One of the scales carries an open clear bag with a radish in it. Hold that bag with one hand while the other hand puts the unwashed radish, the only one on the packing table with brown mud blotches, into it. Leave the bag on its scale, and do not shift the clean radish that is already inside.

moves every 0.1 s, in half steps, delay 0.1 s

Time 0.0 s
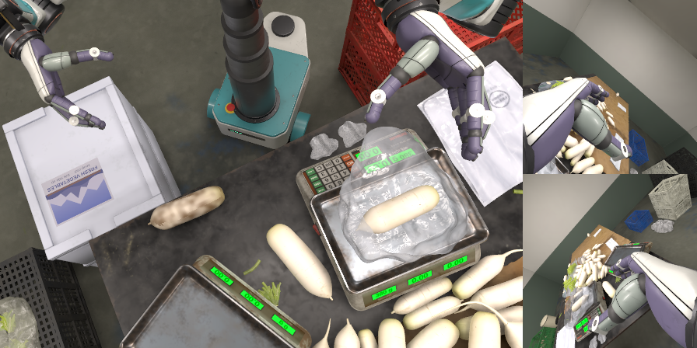C574 R423663336597525492485525404093t515490622i521603619m504605623r487605619l472601598e357708413 L539616295461519410409504541093t515510622i521397619m504395623r487394619l472399598e587666373

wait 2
Ri501500500r500493502l500498501
Ri502500500m501500500r500464501l501481507
Rm502500500r501442485l504457503
Rm502500500r503440464l509440482
Ri501500500r504462462l509452467
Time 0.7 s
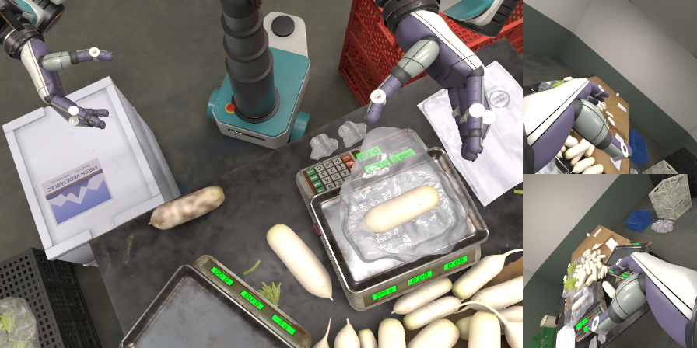C574 R423663336597525492485525404093t515490622i523603619m505605623r487570620l473581605e357708413 L539616295461519410409504541093t515510622i521397619m504395623r487394619l472399598e587666373

Rr503484472
Rr501496488l502495487
Rr500499495l502499498
Rl501499498 L493510499503502497500t500499500i500501500r500503500l500501501
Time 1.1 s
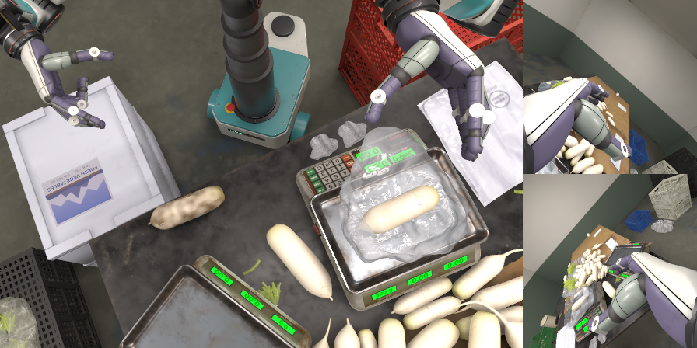C574 R423663336597525492485525404093t515490622i524603619m506605623r491532581l481533574e357708413 L539616295461519410409504541093t515510622i521397619m504395623r487394619l472399598e587666373

Rr500499498 L481524497506506493500t500491501i500504501m500502500
L466544492511510489500t500499500i500501500r500501500
R501498502l501500498 L454562489515514485500t500495501i500502501
Rr500500499l501500499 L445576488517518484500t500503499i500499500
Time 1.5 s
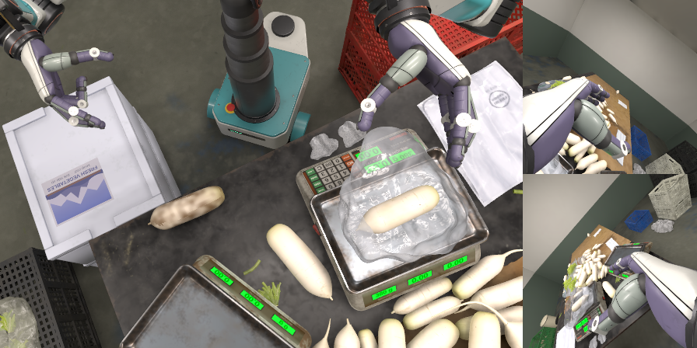C574 R423663336597525492485525404093t515490622i524603619m506605623r491531579l481532572e358708413 L535621294458525413411506544092t515505623i521399620m504396623r488397619l472400599e587666373

L443582487517518482500r500501500
L442582490514520481500r500501500
L440582492513520484500t500501500
L438584495513520484500e494518492
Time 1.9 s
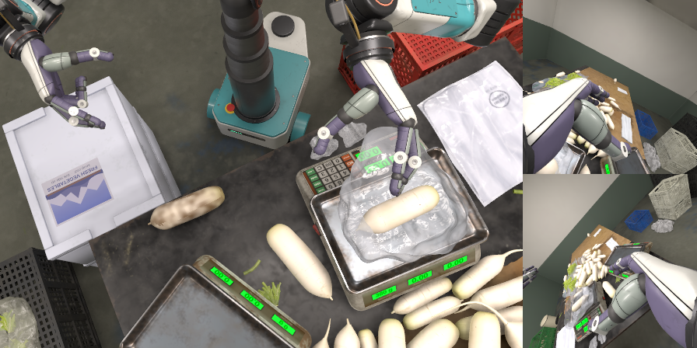C574 R423663335597525492485526404093t515490622i524603619m506605623r491531578l481532571e357708413 L522639291451541423419511557093t515507622i521398620m504397623r488397620l472400599e586670371

L439584499510520483500
L442584500507520484500
R501500497 L442586500505520487500
R501500497 L442586500504518488500
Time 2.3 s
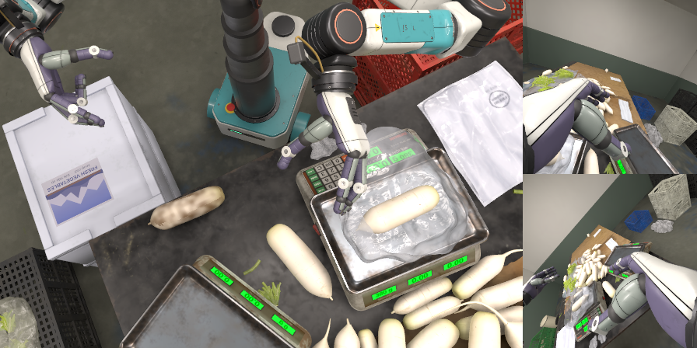C574 R423663336597525491485525404093t515490622i524603619m506605623r491531578l481532571e357708413 L508658291446552434430516570093t515508622i521398620m504397623r488397619l472400599e584675369

L442584507502518488500
R501498502 L440584512500518489500
R498498501 L438586513498518490500
R496500500 L436586513496518491500e477544492
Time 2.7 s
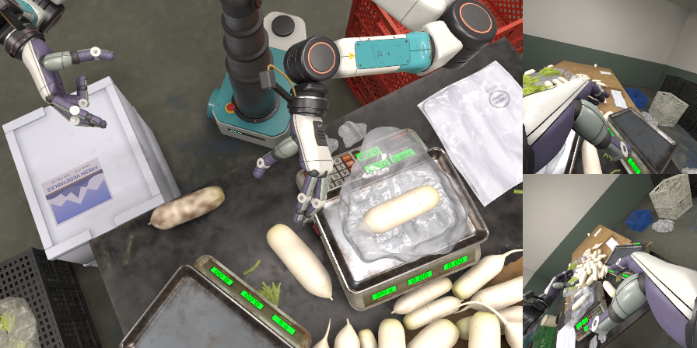C574 R424663336597525492486525404093t515490622i524603619m506605623r491531578l481532571e358708413 L496677292443558442442520579093t515508622i521398620m504397623r488397619l472400599e581683367

L436584518495516493500e475546493
L437584521495514493500e472552494
L440584523495512493500e468558496
L440584523494510496500e465562499
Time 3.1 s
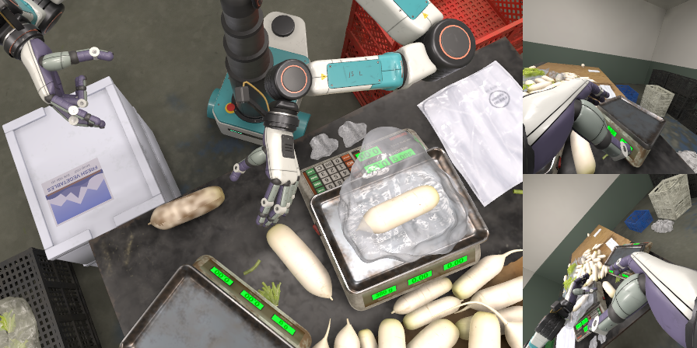C574 R423663336597525492485525404093t515490622i524603619m506605623r491531578l481532571e358708413 L481696296440560448453526584093t515508622i521398620m504397623r488397619l472400599e575694366

L439584525496508495500e460564502
R501498502 L438582528496508495500e454564504
L439580530496506495500e450564505
L437582530498502494500e446562505
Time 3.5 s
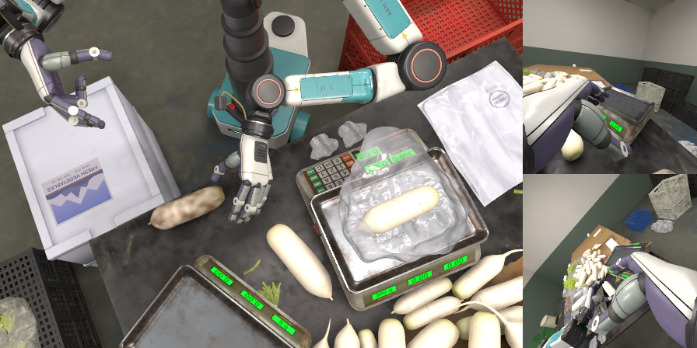C574 R423663336597525492485525404093t515490622i524603619m506605623r491531578l481532571e357708413 L468715301439561450460531586093t515508622i521398620m504397623r488397619l472400599e566708366

L437580530499500492500
L439576530501500491500
L443572526503498492500
L455560521502498495500
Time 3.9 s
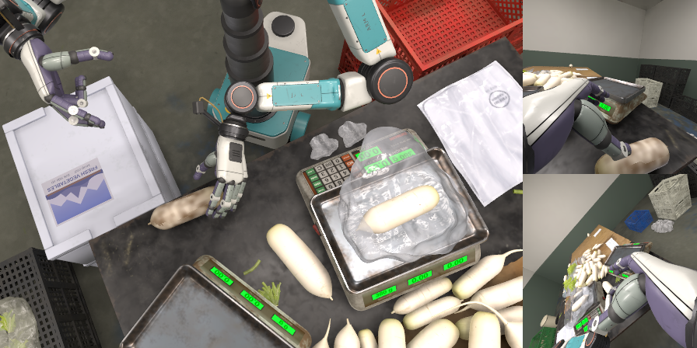C574 R423663336597525492485525404093t515490622i524603619m506605623r491531578l481532571e357708413 L454732307441564450463534586093t515508622i521398620m504397623r488397619l472400599e553721367

L467542516502498495500
L482522509e480510499
L493508503
hold
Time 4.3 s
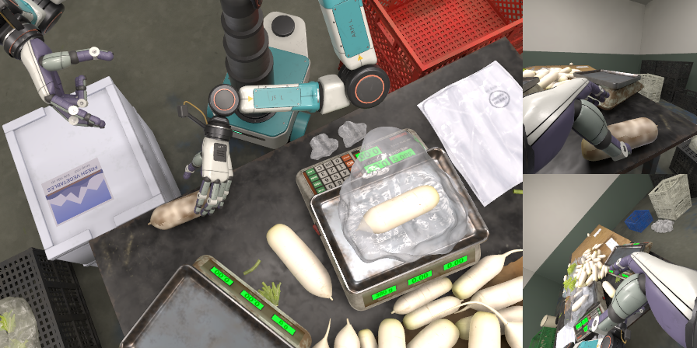C574 R423663336597525492485525404093t515490622i524603619m506605623r491531578l481532571e357708413 L447742310445566450463534586093t515508622i521398620m504397623r488397619l472400599e545727369

hold
hold
hold
hold
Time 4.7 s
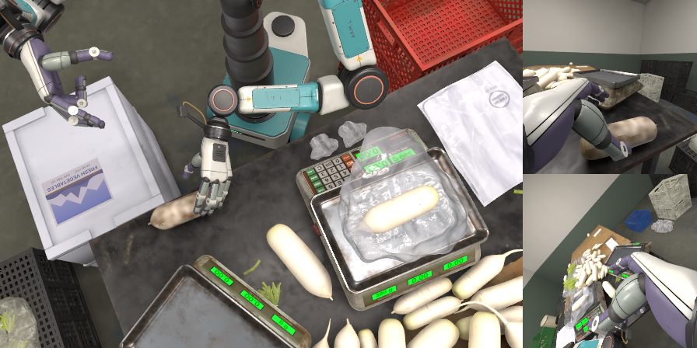C574 R423663336597525492485525404093t515490622i524603619m506605623r491531578l481532571e357708413 L446743310445566450463534586093t515508622i521398620m504397623r488397619l472400599e545727369

L503498501
hold
hold
R500500500 L500500500
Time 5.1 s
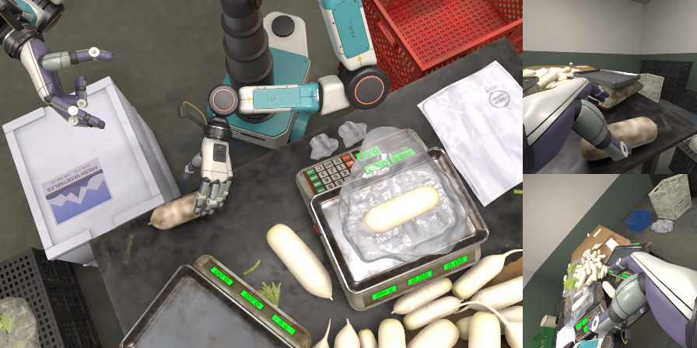C574 R423663336597525492485525404093t515490622i524603619m506605623r491531578l481532571e357708413 L447743310445566450463534586093t515508622i521398620m504397623r488397619l472400599e545727369

L496514495t500496500i500503501m500504500r500504500l500503501
R501498502 L492530492t500495500i500504501m500507500r500505500l500505503
L489546489i500504501m500505500r500505500l500506503
L486552486t500496500i500503501m500505500r500504500e483512505
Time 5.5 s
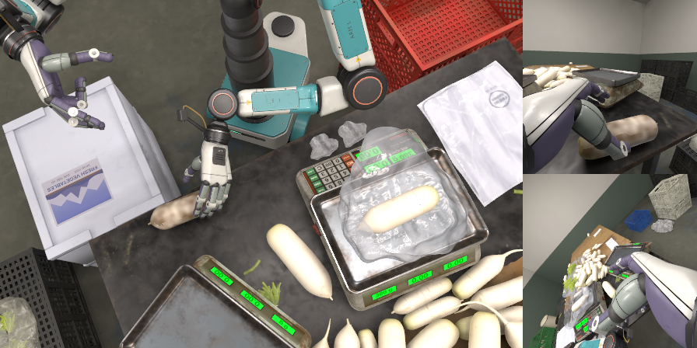C574 R423663335597525492485526404093t515490622i524603619m506605623r491531578l481532571e357708413 L446746309445567450463534586089t515504622i521401620m504400623r488401620l472402600e544728369

L486548486t500495500m500504500r500504500l500501500e481510501
L486538488r500503500l500501500e483508501
L491528493i500503501m500502500
L493520494t500497500i500502500
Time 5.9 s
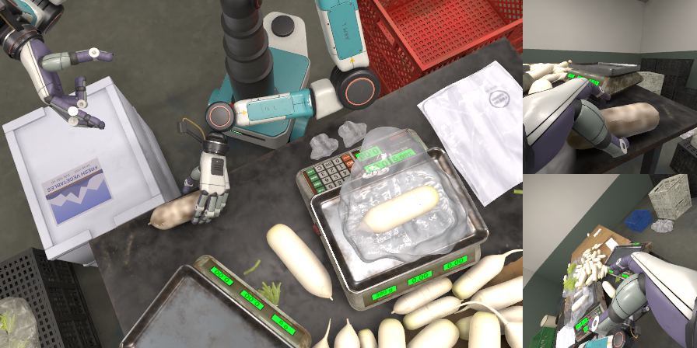C574 R423663336597525492485526404093t515490622i524603619m506605623r491531578l481532571e357708413 L443756306445566450463534586079t515499622i521403621m504406623r488406620l472406602e540731370

L497510499t500489500i500505501m500504500
L502504499t499500500i500502500m500501500l500495498
R503500497 L503500497t500503500i500501500m500499500l501500500
Lm500498500
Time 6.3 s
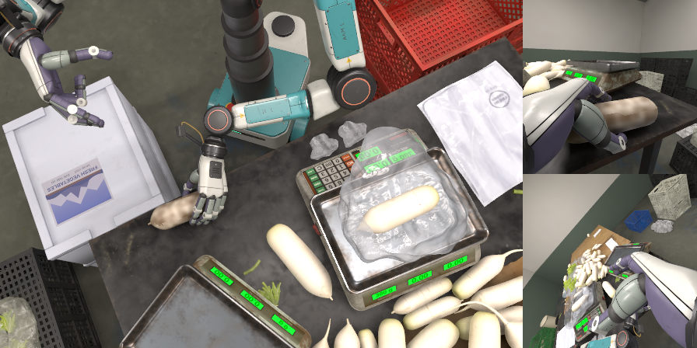C574 R423663336597525492485525404093t515490622i524603619m506605623r491531578l481532571e357708413 L442759306444566450463534586069t515493622i521408622m504409623r488406620l472406602e539731371

Ll500503502
Ll500501501
hold
hold
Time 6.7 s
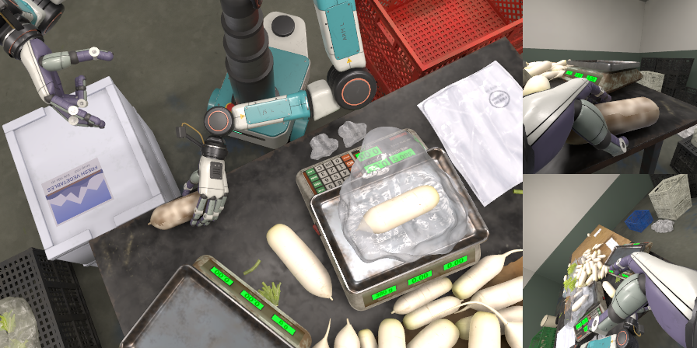C574 R423663336597525492485525404093t515490622i524603619m506605623r491531578l481532571e357708413 L442759305445566450463534586076t515498622i521407622m504407623r488406620l472407603e539731371

hold
Lt502486500i500515501m500514500r500514500l500511504
Lt503479501i500517502m500515501r500520500l499513504
Lt502480500i500516501m500515500r500519500l500513504
Lt502481499i500515500m500514500l501513502
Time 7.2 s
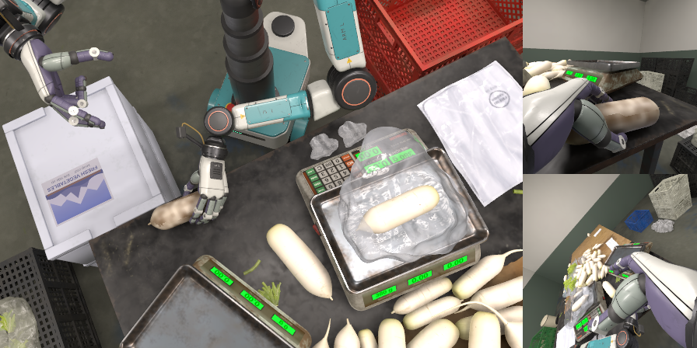C574 R423663336597525492485525404093t515490622i524603619m506605623r491531578l481532571e357708413 L442759305445566450463534586057t517490623i521418623m504417623r488418620l472415606e539731371

Lt501481499i500520499m500514499l501511502
Lt500478498m500515497r500505499l501510501
Lt499473497m500516496l501508500
Lt498468496r500501500l502505500
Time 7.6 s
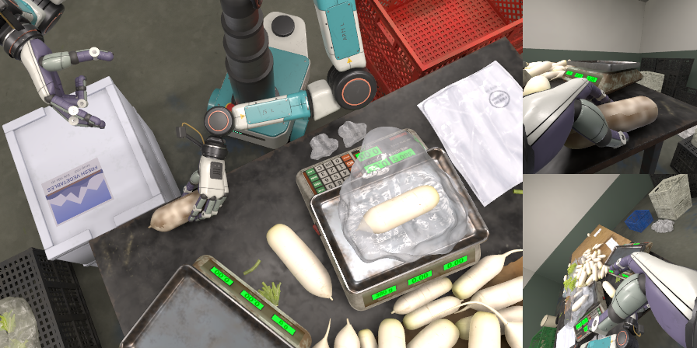C574 R423663336597525492485525404093t515490622i524603619m506605623r491531578l481532571e357708413 L442759305445566450463534586053t519492625i522423624m504426624r488428620l472428608e539731371

L498502501t498462494m500513497r500499500l502498500
hold
R500500500
hold
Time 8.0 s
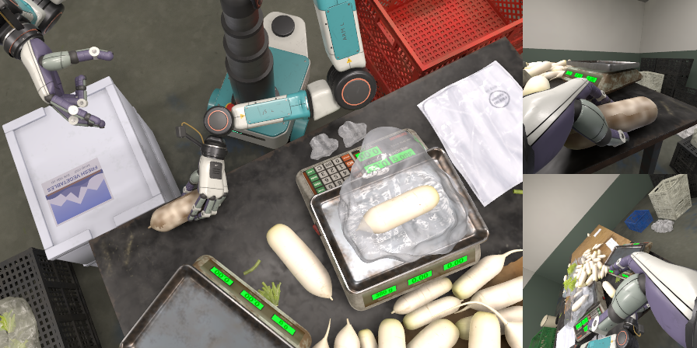C574 R423663336597525492485525404093t515490622i524603619m506605623r491531578l481532571e357708413 L442759305444566450463534586052t518491625i521422624m503426625r488429619l474429608e539731371

R504500498t500502500i500499500m500498500 L502498499t496474493l497494499
R518504497495498504500t500505500i500496501m500495500 L503484501t496470491l496493499
R536512492489496509500t500508500i500493502m500492500 L509466501t497466489l496494499
R557518487483496511500t500510500i500491503m500490500 L528442499500502500500t501456486l497495499e535474485
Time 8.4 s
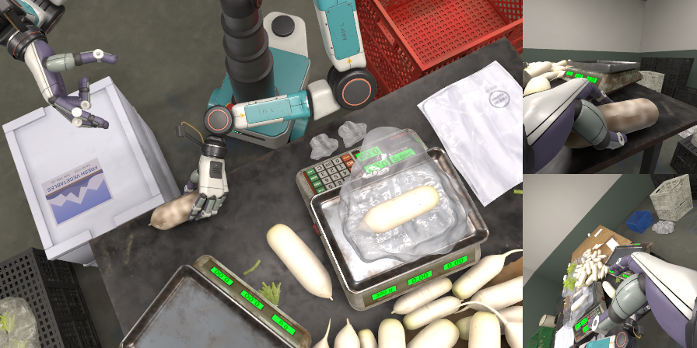C574 R425664335596527492486523404093t515494622i524601620m506602623r491531578l481532571e358708413 L442757305445567450463534586052t514492623i521423624m503426625r487428619l471422607e539731370

R574524485478494515500t500511500i500491502m500489500 L550426501503506501500t503451483l500499500e562458483
R583528481475494517500t500511500i500491502m500489500 L574428500505512502500l501501500e590442489
R587530481473492518500t500511500i500491501m500489500 L588438498508516503500e610424498
R588530483472492520500t500509500i500490501m500489500 L597442494512520504500e619402505
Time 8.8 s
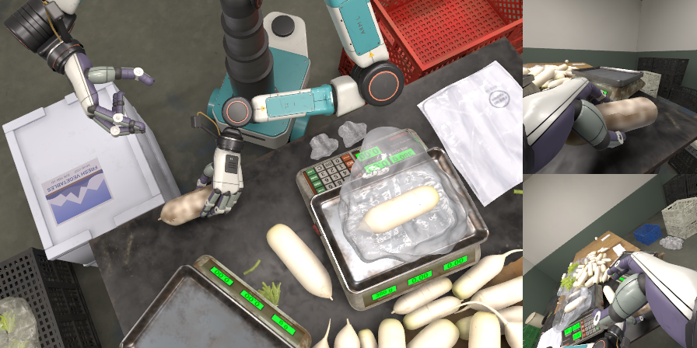C574 R441670331593536491489505401067t515507622i524589623m506588623r491531578l481532571e364712407 L455744306441568456468531590052t514489623i521420624m503423625r487426620l470419607e552723368

R586528484472492520500t500507500i500489500m500489500 L598442492516524507500e618384512
R586528484473492518500t500505500i500490500m500489500 L595438489516524508500e607374518
R584528483472490516500t500505500i500492500m500495500 L592432486518522506500e591370525
R581528486472490516500t500506500i500496500m500495500 L589428489516516502500e574374532
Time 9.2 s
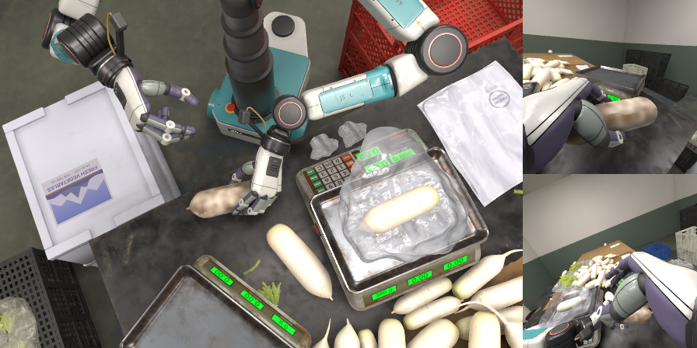C574 R460677327588546489497482402045t515516622i524576623m506574623r491531578l481532571e374716400 L475731304432569474483519597051t515488623i521420624m503423625r487426620l470420607e577699371

R578526489472490516500t500507500i500496500 L588426494512512502500e557382539
R577526492472488516500t500501499i500495499m500496499r500500499 L590432498508506499500
R575526493472488516500t501517495i499487498m500489497r500499497l501500497 L593436500506500493500
R573528494471488514500t500501500i500499500m501500500r500500499l501500500 L594442507502496490500
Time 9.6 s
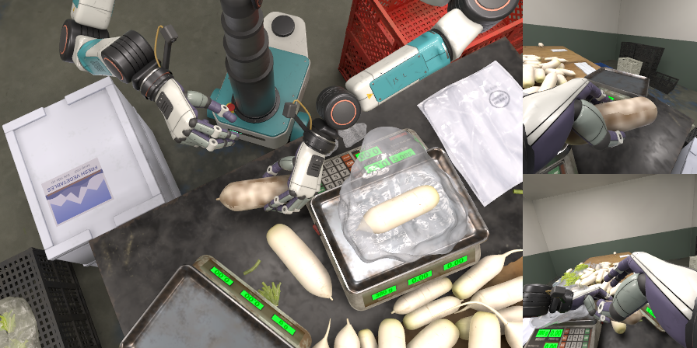C574 R477683325583554485509462408034t515521622i524570623m506570623r491531578l481532571e384719395 L494717304431571485490511599051t515488623i521420624m503423625r487426620l470420607e590674379

R569528495471486514500t500503500i500501500m501500500 L596448512500494489500
R568532496471486514500t499495502i500506501m500506502r500501501 L599454513498494490500
R566532497473486513500m500503501 L600456513497492488500
R566536499473486513500 L601460514497490486500
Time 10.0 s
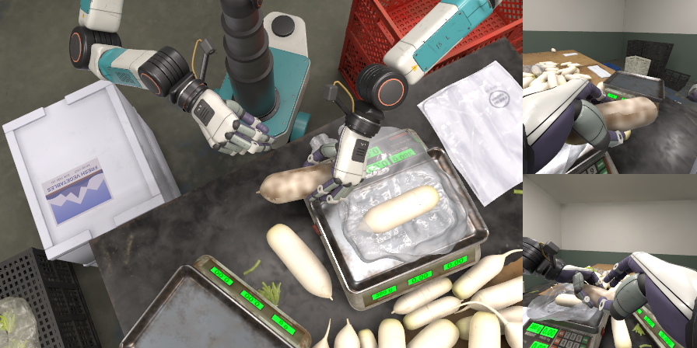C574 R493691323578559481523445420029t515525622i523570623m507570623r491531578l482532570e391719392 L516707306438576482487512598051t515488623i521420624m503423625r487425620l470420607e596653394

R566538499471484514500e528496484 L600464517494488485500
R566542497473484513500 L603468518494488485500
R566544497473486513500 L603468520494488485500
R568546496474486515500e525476470 L603470520493488483500
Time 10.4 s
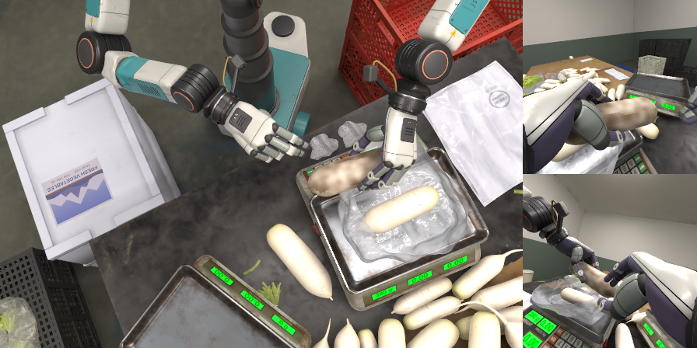C574 R507700322575563478537433436032t515524622i523571623m507571623r491532578l482532570e397718388 L539700309449582474480518596051t515488623i521420624m503423625r487426620l470420607e595635410

R568548496474486515500e522464465 L602474521491486484500
R563546496475486513500e528468469 L596478519492486486500
R557542496477488512500 L587480516495488487500
R542532496482492509500 L568484513495492489500
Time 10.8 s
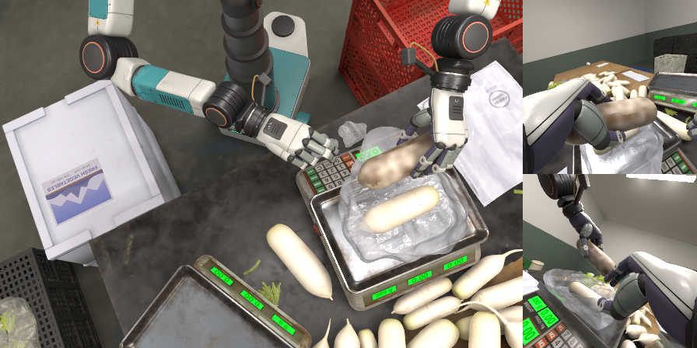C574 R522710321571565473551427455032t515524622i523571623m507571623r491532578l482532570e403712382 L561695313461585465473526593051t515488623i521420624m503423625r487426620l470420607e592628423

R527520497488494507500 L546488511497494493500
R515508500 L522492506
L506496504499500498500
R498500501
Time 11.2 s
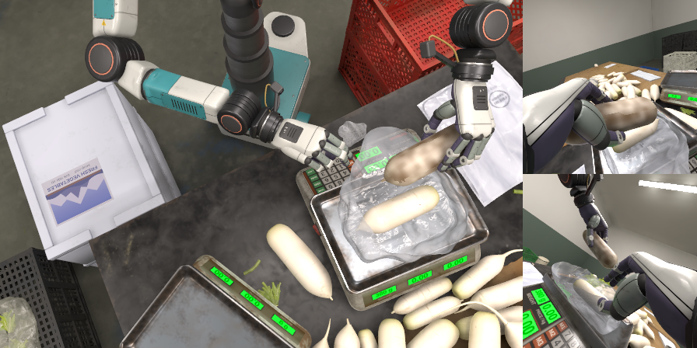C574 R527714321569566470555426463032t515524622i523571623m507571623r491532578l482532570e407709379 L569693315466586462471529591051t515488623i521420624m503423625r487426620l470420607e591625428

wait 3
L498496501
R499496503
hold
hold
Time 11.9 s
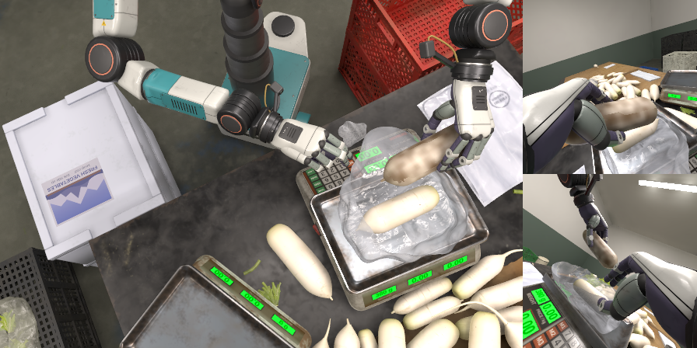C574 R527714321569566470555426462032t515524622i523571623m507571623r491532578l482532570e407710379 L569693315466586462471529591051t515488623i521420624m503423625r487426620l470420607e591625428

hold
R507510497
R519522494e517498495
R529530492
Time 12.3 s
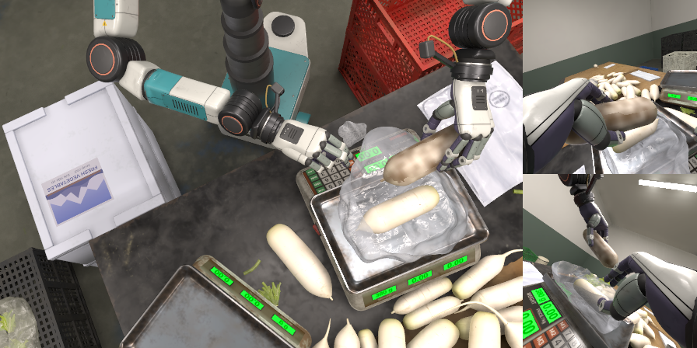C574 R528716320569566470555426462032t515524622i523571623m507571623r491532578l482532570e408710379 L569693315466586462471529591051t515488623i521420624m503423625r487426620l470420607e591625428

R532534489
R530532490
R525524492
R518518492
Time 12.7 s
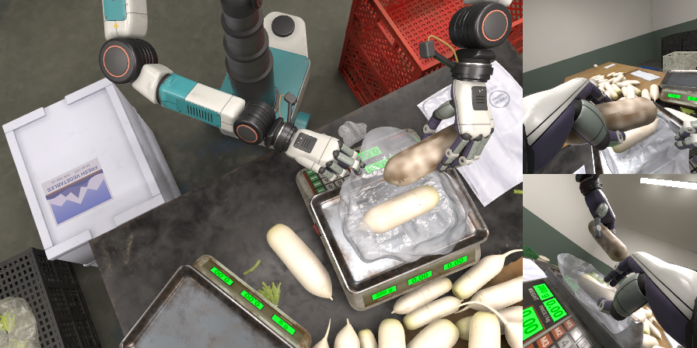C574 R535723318569566470555426462032t515524622i523571623m507571623r491532578l482532570e415710378 L569693315466586462471529591051t515488623i521420624m503423625r487426620l470420607e591625428

R513512495
R506506498
hold
R501498502
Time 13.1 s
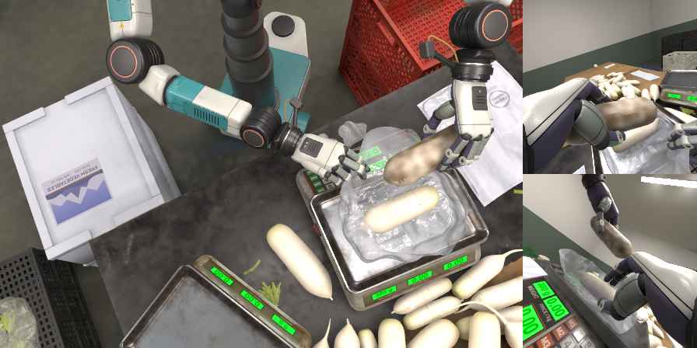C574 R537725317569566470555426462032t515524622i523571623m507571623r491532578l482532570e419710378 L569693315466586462471529591051t515488623i521420624m503423625r487426620l470420607e591625428

hold
Rt505504501i499498500m499498501
Rt503504500
Rt503505500
Rt501506500i500497500m499498501
Rt501506500
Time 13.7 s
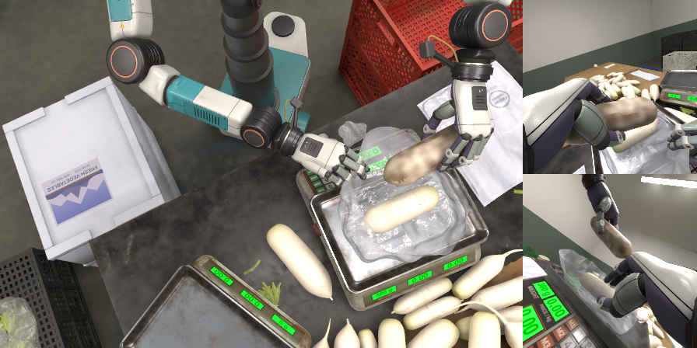C574 R537725317569566470555426462026t518528622i522569623m506569624r491532578l482532570e419710378 L569693315466586462471529591051t515488623i521420624m503423625r487426620l470420607e591625428

Rt501506499i500496499m499498500
Rt501507499i499496499m499497500
Rt501507499i499496499
Rt501506499i500498500m499497500
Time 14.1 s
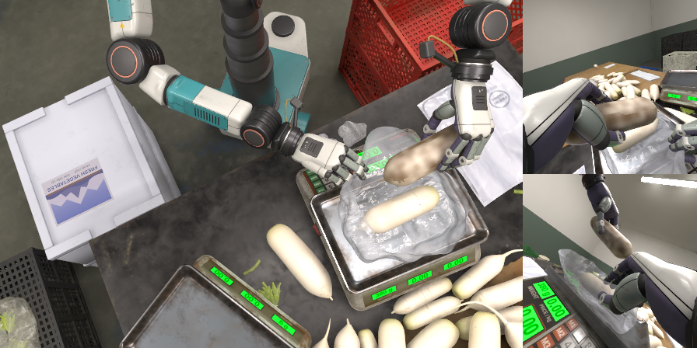C574 R537725317569566470555426462015t519535622i522565622m504567625r491532578l482532570e419710378 L569693315466586462471529591051t515488623i521420624m503423625r487426620l470420607e591625428

Rt501506499i500498500m500497499
Ri500498500m500496499
Rt500502500i500497499
Ri500496499m500497499
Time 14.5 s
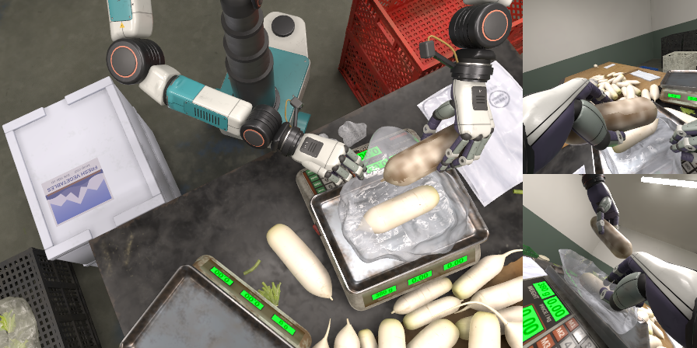C574 R537725317569566470555426462005t521543621i522562622m504563624r491532578l482532570e419710378 L569693315466586462471529591051t515488623i521420624m503423625r487426620l470420607e591625428

Rm500497499
L496506502501498497500
Ri500498500m500498500 L489522500503498492500
R499500503m500498500 L484540498505496487500
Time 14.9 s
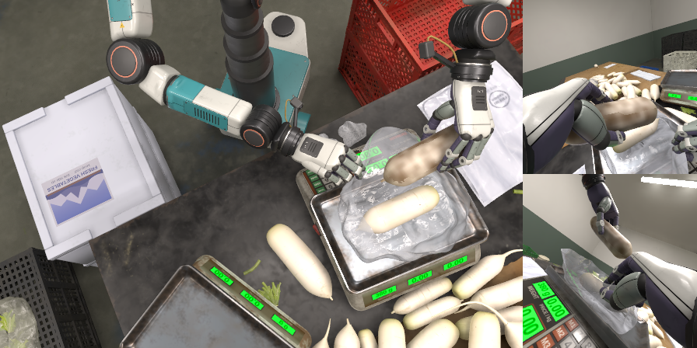C574 R537725317569566470555426462001t520543621i522558621m504559623r491532578l482532570e419710378 L569694315467586462471529591051t515488623i521420624m503423625r487426620l470420607e591626428

R497502503i499497499 L481552497506496482500
R497504503i499496499 L478556498508496482500
R497504503i499496499 L475556497507496484500
R495504504i500496499 L472556494504496490500
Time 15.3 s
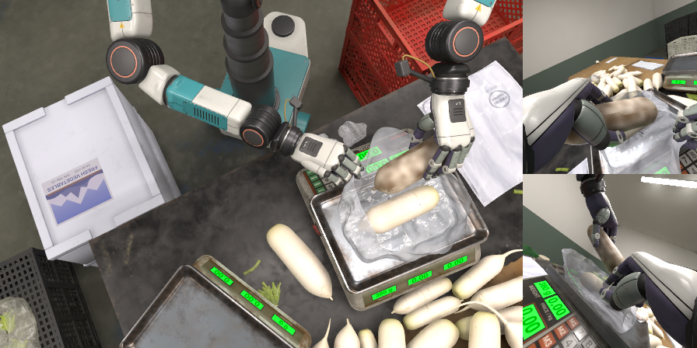C574 R537726317569566470555426462000t520542621i521557621m504557623r491532578l482532570e419711378 L565705314479591465472528592051t515488623i521420624m503423625r487426620l470420607e595635423

Ri500496499 L466554492
R499502503i500496499 L461548490499500503500
R499502503 L457544490493502509500
R498504501 L460540493490502517500
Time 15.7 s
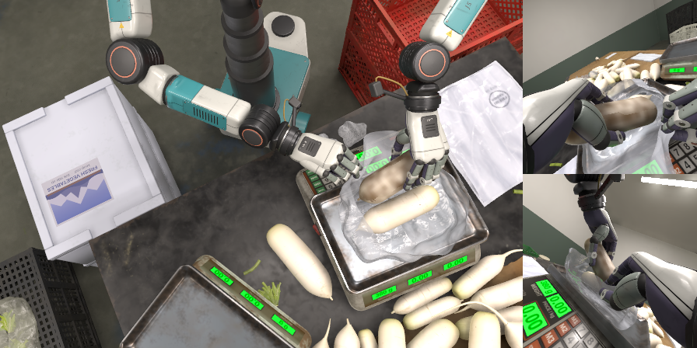C574 R536726318569566470555426462000t520541622i521556621m504557623r491532578l482532570e418711379 L558718312483593467471528592051t515488623i521420624m503423625r487426620l470420607e598646415

R498504501 L468536496487502525500
R501504502i500497499 L483532501484502530500
R501504502 L499530507484500530500
R501502502 L507526512485500528500
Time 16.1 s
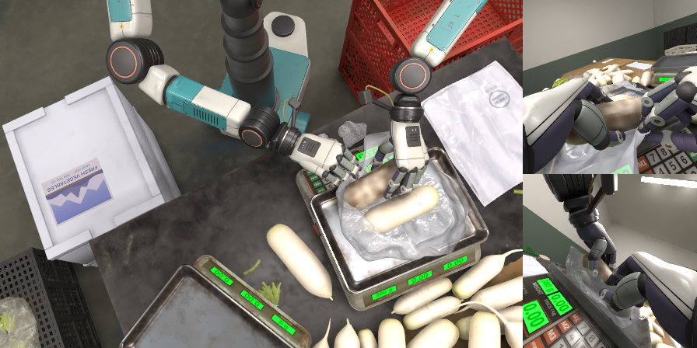C574 R536728318569566470555426462000t520541622i521556621m504557623r491532578l482532570e418712379 L551726310467585458467531589051t515488623i521420624m503423625r487426620l470420607e600656413

R498502501i499496499m500501500 L510520513488502522500
R498502501 L512514512490502517500
R500502500 L513512510493500514500
Ri500499500 L508508508496500510500
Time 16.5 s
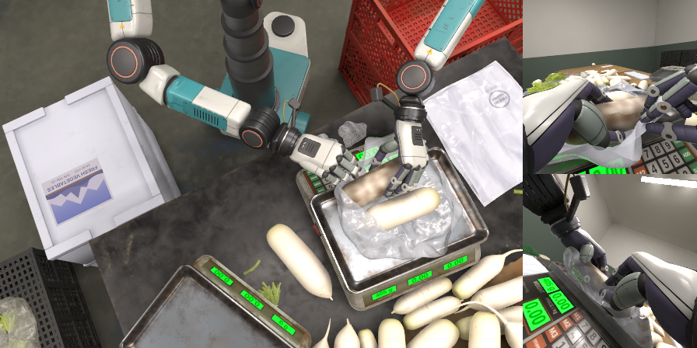C574 R536728318569566470555426462001t520541622i521555621m504558623r491532578l482532570e418712379 L552731312453573451462534586051t515488623i521420624m503423625r487426620l470420607e600666420

L502506506498500505500
hold
hold
hold
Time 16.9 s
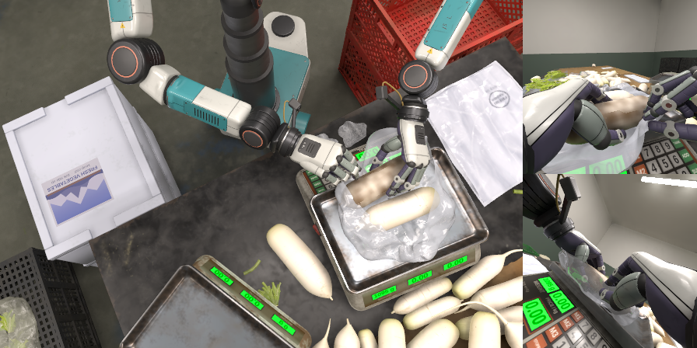C574 R536729318569566470555426462001t520541622i521555621m504558623r491532578l482532570e418712379 L553732313449570449461534585051t517486623i521418624m502422625r487425620l470420607e600671423

Lt499498500i500501500m500499500r501505499
Lt499511500i500501500m500499500r501508499
Li500501500m500501500r501510498l500499500
Lt497511499r501511498l500499500
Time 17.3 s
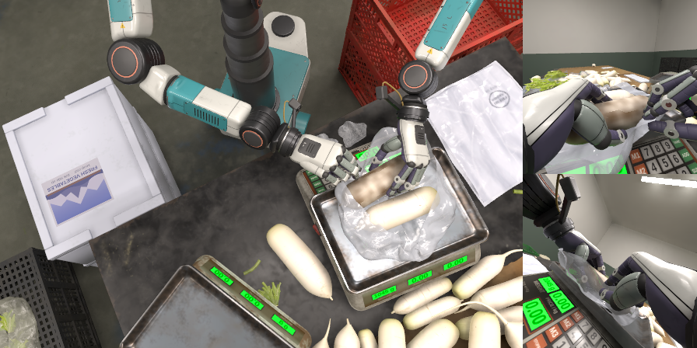C574 R536729318569566470555426462001t520541622i521555621m504558623r491532578l482532570e418712379 L553732313449570449461534586055t519489623i521417624m502421625r488427620l470420607e600671423

L498502501t496512498
Lt497504499r500501500
Lt498500500r499494501
Lt499498501r498488502
